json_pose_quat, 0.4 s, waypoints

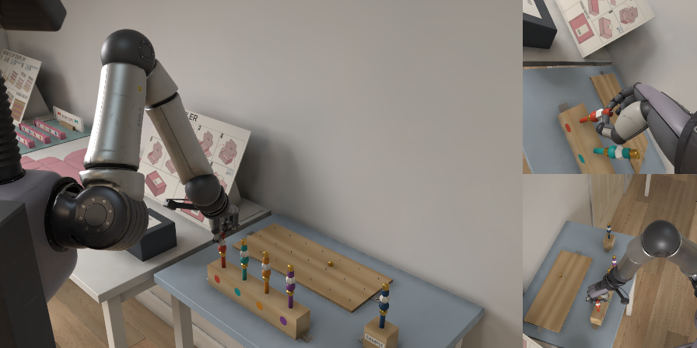R 398 -257 124, 2 0 -100, 97 -22 2, 4, tips 14 26 90, 15 48 92, 6 37 60, -8 34 52. Base. Camera -625 -527 764, 90 16 -41, 17 -99 -1
{"arm": {"position": [0.398, -0.257, 0.124], "rotation": [0.006, 0.782, 0.623, 0.005], "gripper": 0.004, "thumb": [0.014, 0.026, 0.090], "index": [0.015, 0.048, 0.092], "middle": [0.006, 0.037, 0.060], "ring": [-0.008, 0.034, 0.052]}, "base": [0.000, 0.000, 0.000]}

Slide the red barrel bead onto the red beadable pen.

{"arm": {"position": [0.399, -0.257, 0.122], "gripper": 0.005, "thumb": [0.014, 0.025, 0.090], "index": [0.015, 0.049, 0.092], "middle": [0.005, 0.037, 0.060]}}
